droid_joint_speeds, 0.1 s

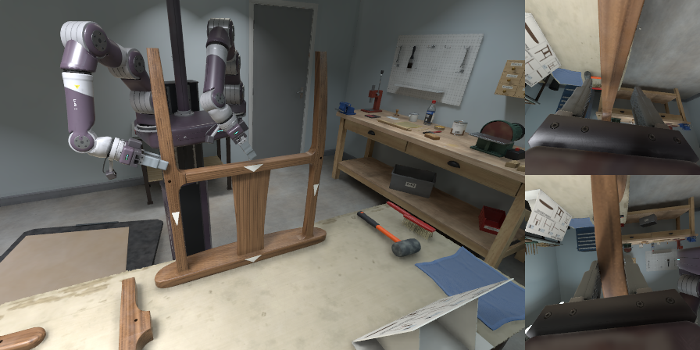R joints 51 33 20 114 -128 -72 5, 328 -255 1232, 27 86 -43, -96 26 -9, 39. L joints -41 34 4 106 143 -56 -41, 403 36 1232, 17 52 -84, -95 33 1, 66. Torso joints 965. Base. Camera 1160 -513 1588, -70 57 -43, 62 78 3

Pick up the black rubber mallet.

[0.00, 0.03, -0.01, -0.03, -0.02, -0.01, 0.05, 0.42, 0.24, -0.75, 0.28, 0.96, -1.17, 0.49, -0.18, 0.30, -0.001, 0.000, 0.000, 0.00]
